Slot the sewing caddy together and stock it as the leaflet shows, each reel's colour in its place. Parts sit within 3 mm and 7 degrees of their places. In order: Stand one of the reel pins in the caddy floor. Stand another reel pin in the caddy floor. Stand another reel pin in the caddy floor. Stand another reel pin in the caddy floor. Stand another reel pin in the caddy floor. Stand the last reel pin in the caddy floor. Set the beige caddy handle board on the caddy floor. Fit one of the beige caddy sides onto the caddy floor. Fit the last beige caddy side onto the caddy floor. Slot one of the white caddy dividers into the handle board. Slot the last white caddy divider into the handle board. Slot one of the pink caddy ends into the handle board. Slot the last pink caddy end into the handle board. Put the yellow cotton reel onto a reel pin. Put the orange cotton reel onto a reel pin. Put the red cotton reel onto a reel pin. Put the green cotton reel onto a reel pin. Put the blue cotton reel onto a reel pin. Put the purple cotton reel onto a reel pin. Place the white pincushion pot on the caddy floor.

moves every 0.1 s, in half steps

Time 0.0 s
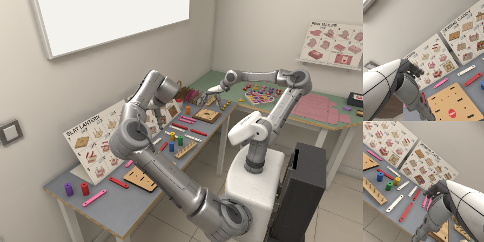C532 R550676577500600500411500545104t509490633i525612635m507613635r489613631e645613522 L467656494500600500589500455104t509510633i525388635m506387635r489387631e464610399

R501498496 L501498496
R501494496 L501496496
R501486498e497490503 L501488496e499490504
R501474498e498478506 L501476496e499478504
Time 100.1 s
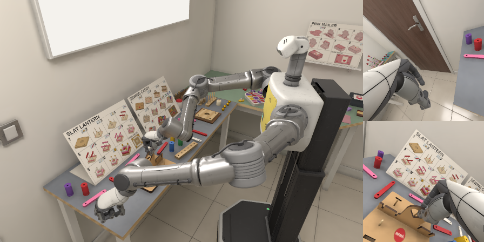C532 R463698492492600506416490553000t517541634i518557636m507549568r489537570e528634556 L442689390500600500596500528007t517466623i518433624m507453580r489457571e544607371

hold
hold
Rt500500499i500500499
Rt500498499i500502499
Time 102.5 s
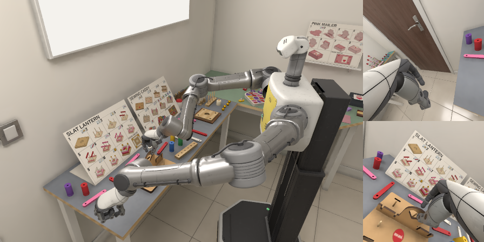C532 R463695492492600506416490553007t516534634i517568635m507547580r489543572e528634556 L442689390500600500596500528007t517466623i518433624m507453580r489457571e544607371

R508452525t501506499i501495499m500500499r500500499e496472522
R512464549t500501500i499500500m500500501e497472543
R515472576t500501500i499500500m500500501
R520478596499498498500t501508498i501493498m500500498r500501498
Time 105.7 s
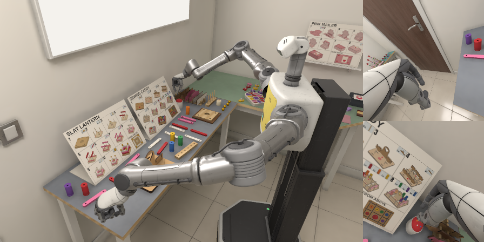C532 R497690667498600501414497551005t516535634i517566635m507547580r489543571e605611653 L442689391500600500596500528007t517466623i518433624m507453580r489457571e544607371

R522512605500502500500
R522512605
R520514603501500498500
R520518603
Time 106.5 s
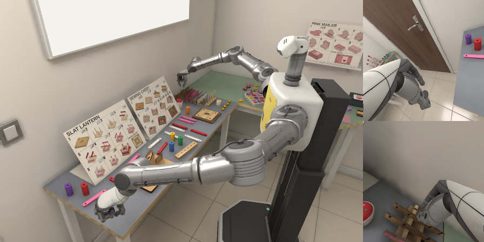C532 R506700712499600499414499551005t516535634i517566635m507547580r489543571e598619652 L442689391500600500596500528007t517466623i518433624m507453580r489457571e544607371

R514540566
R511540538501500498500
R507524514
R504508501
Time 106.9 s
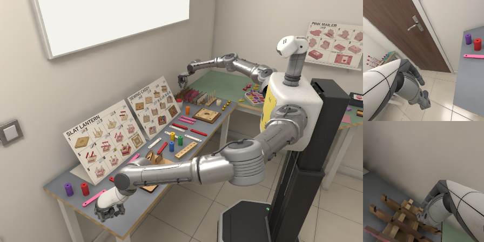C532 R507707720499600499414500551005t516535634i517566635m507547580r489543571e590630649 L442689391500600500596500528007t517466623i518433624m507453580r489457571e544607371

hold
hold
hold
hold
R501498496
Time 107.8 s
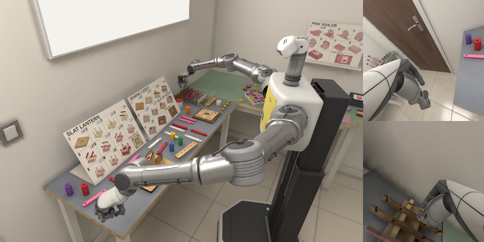C532 R507707720499600500414500551005t516535634i517566635m507547580r489543571e590630649 L442689391500600500596500528007t517466623i518433624m507453580r489457571e544607371

R505512497
R505528495
R503534495502500499500
R503532495
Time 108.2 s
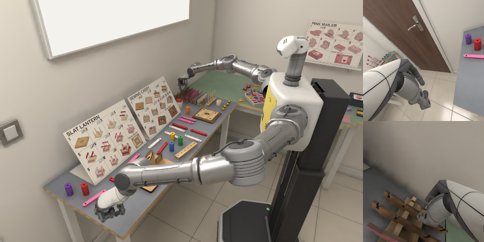C532 R507713719500600500414500551005t516535634i517566635m507547580r489543571e589633649 L442689391500600500596500528007t517466623i518433624m507453580r489457571e544607371

R503528497
R503524497
R503512497
hold
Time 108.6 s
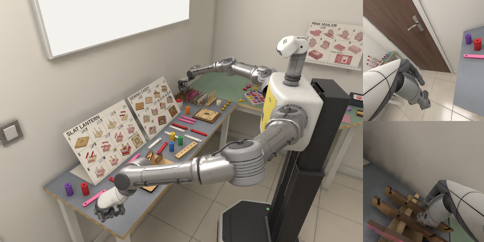C532 R507718719500600501414500551005t516535634i517566635m507547580r489543571e587637648 L442689391500600500596500528007t517466623i518433624m507453580r489457571e544607371

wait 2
R502498499
Rt500503500i500497500
R503498497t501505500i501496500
Ri501496500
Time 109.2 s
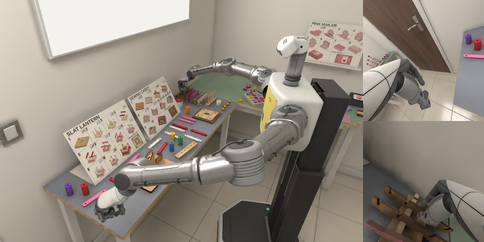C532 R507718719500600501414500551001t516538634i517563635m507547580r489543571e587637647 L442689391500600500596500528007t517466623i518433624m507453580r489457571e544607371

Rt501504500i501496500
Rt500504500i500496500
Rt500502500i500495500
Rt501506498i501494498
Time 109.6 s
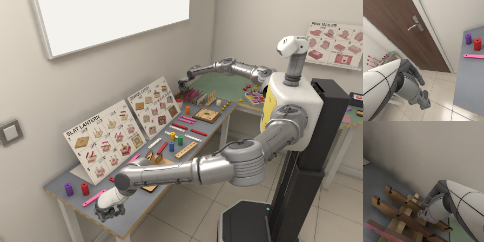C532 R507718719500600501414500551000t517541635i517560636m507547580r489543571e587637648 L442689391500600500596500528007t517466623i518433624m507453580r489457571e544607371

Rt502519493i504482492m500500497r500500497
Rt504530486i506472485
Rt504531484i505470483m500500496r500500497
R503488497t504532484i504469483m500500497r500500497
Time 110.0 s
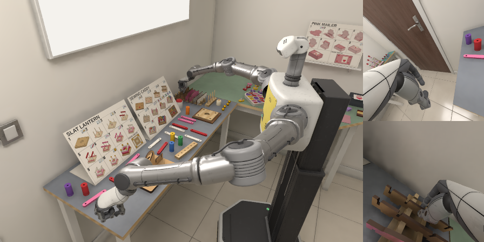C532 R507718719500600501414500551000t517543634i518558635m507547577r489543568e587637648 L442689391500600500596500528007t517466623i518433624m507453580r489457571e544607371

R503474497t504531484m500500497r500500497
R503458497t503531485m500500497r500501497
R503446497t504531485m500500497r500501497e507464506
R503448497t504531485m500500497r500501497e503464503
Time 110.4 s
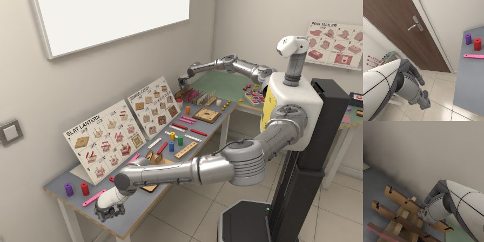C532 R508711719500600501414500551000t517543634i518558635m507547573r489544564e590631649 L442689391500600500596500528007t517466623i518433624m507453580r489457571e544607371

R501454496t504531484m500500497r500501497
R502468499t504531484m500500497
R502484499t504531485m500501497r500501498
Rt504531485r500501499
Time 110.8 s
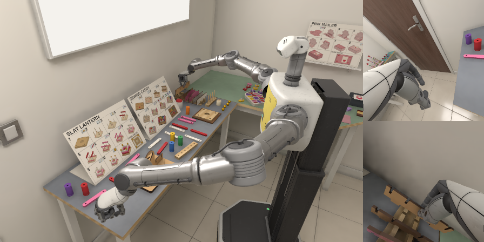C532 R507704719500600501414500551000t517543634i518558635m507548569r489545561e591627650 L442689391500600500596500528007t517466623i518433624m507453580r489457571e544607371

R503496497t503531485r500501499
Rt504531485
Rt503531485
Rr500498504
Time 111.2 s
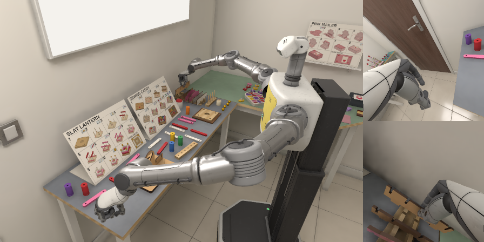C532 R508704719500600501414500551000t517543634i518558635m507549568r489546560e592626650 L442689391500600500596500528007t517466623i518433624m507453580r489457571e544607371

hold
Rr500498503
Rr500497502
Rr500497502
Rr500497502
hold
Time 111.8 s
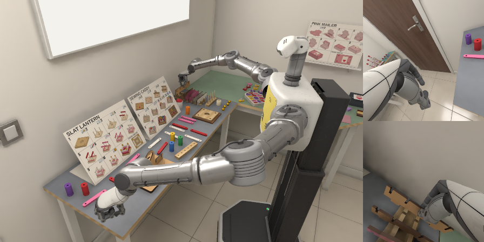C532 R508704719500600501414500551000t517543634i518558635m507549568r489540567e592626650 L442689391500600500596500528007t517466623i518433624m507453580r489457571e544607371

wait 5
R502496499
hold
hold
R504472485
R504448468
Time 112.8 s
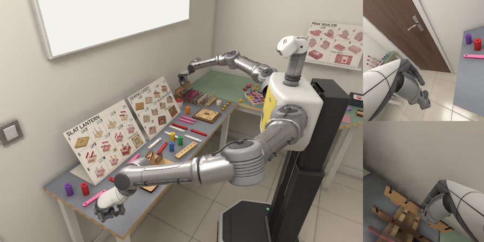C532 R507702718500600501414500551000t517543634i518558635m507549568r489540567e593624651 L442689391500600500596500528007t517466623i518433624m507453580r489457571e544607371

R507438442
R507444413
R507456396
R502468391498500501500
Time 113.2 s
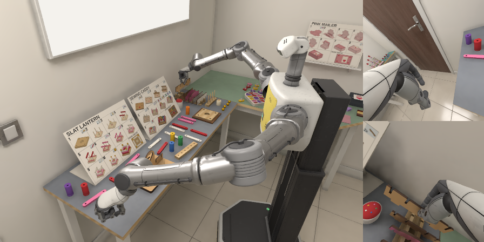C532 R508691702500600501414499551000t517543634i518558635m507549568r489540567e607611653 L442689391500600500596500528007t517466623i518433624m507453580r489457571e544607371

R500476390
R498480390498498501500
R497484387
R494488389
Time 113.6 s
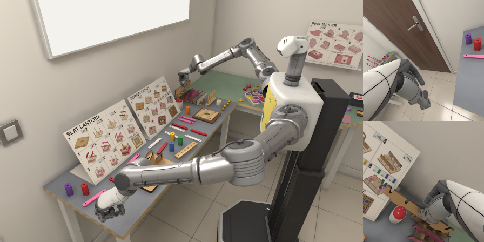C532 R508686678499600501414498551000t517543634i518558635m507549568r489540567e614607653 L442689391500600500596500528007t517466623i518433624m507453580r489457571e544607371

R492488388500500500500e492494498
R490492388e484496498
R488494389e476502498
R488496389498500501500
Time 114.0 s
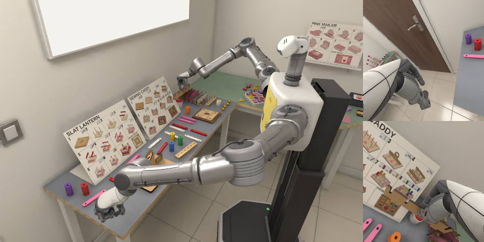C532 R505685654498600502414498551000t517543634i518558635m507549568r489540567e613606653 L442689391500600500596500528007t517466623i518433624m507453580r489457571e544607371

R486496389
R485498393
R483500392500498500500
R482500390e433514486
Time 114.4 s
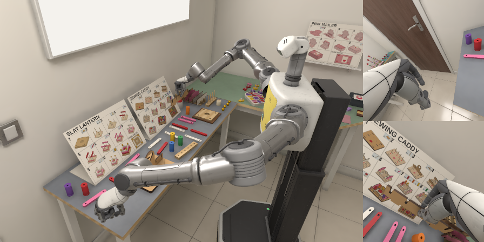C532 R501684630497600501414497551000t517543634i518558635m507549568r489540567e604609652 L442689391500600500596500528007t517466623i518433624m507453580r489457571e544607371

R481502392
R479504391
R477504392
R476506394e414522467
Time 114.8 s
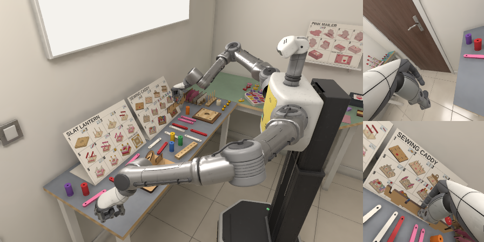C532 R496685606497600502414497551000t517543634i518558635m507549568r489540567e588613648 L442689391500600500596500528007t517466623i518433624m507453580r489457571e544607371

R474506394499498502500e413520460
R472506393e408522449
R472508395e411528445
R470508395e411524437
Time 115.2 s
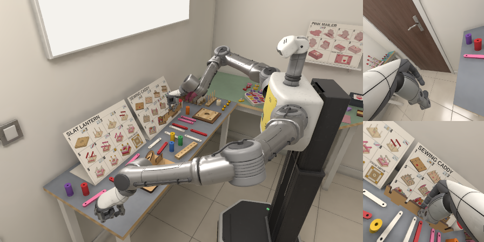C532 R489687583497600502414496550000t517543634i518558635m507549568r489540567e569618638 L442689390500600500596500528007t517466623i518433624m507453580r489457571e544607371

R469510397499500502500e416524434
R467510398e419522425
R465514400e422526421
R465514400e425526416
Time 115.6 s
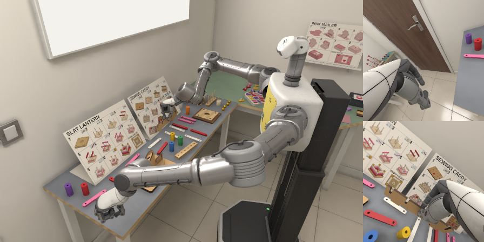C532 R481690560496600502414496550000t517543634i518558635m507549568r489540567e551623623 L442689390500600500596500528007t517466623i518433624m507453580r489457571e544607371

R462514401e434526412
R462516403e440526407
R458516402499500504500e445524403
R457518406e453526403
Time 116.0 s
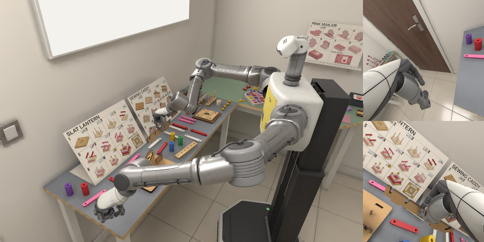C532 R472694538496600502414496550000t517543634i518558635m507549568r489540567e538627603 L442689390500600500596500528007t517466623i518433624m507453580r489457571e544607371

R454522407e459526398
R452524409e466526396
R451528411e472526393
R451532412501498504500
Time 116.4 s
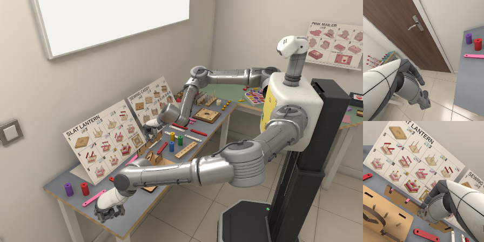C532 R461700518496600502414496550000t517543634i518558635m507549568r489540567e530632581 L442689390500600500596500528007t517466623i518433624m507453580r489457571e544607371

R449536418
R451542427
R464546449
R479542472
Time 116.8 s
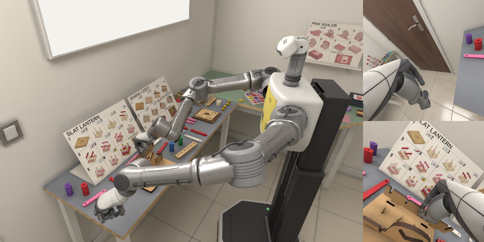C532 R451709502495600503413494550000t517543634i518558635m507549568r489540567e529640559 L442689390500600500596500528007t517466623i518433624m507453580r489457571e544607371

R490524491
R499506502
hold
hold
